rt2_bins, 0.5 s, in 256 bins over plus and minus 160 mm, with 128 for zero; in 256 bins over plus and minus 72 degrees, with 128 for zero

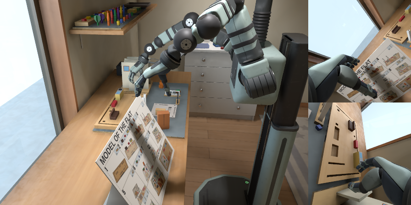R 642 -284 879, 9 -16 -98, 73 69 -4, 41, tips 13 12 104, 20 66 105, 6 66 105, -8 34 55. L 433 357 1105, 0 0 -100, -100 0 0, 81, tips 13 10 103, 18 -89 104, 3 -89 105, -11 -90 102. Base. Camera 312 1104 1458, 14 -88 -46, -99 -15 -1

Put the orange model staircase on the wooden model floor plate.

0 73 78 141 128 136 195 124 128 128 128 128 128 128 128 128 128 128 128 128 128 128 128 128 128 128 0 128 128 128 128 128 128 128 128 128 128 128 128 128 128 128
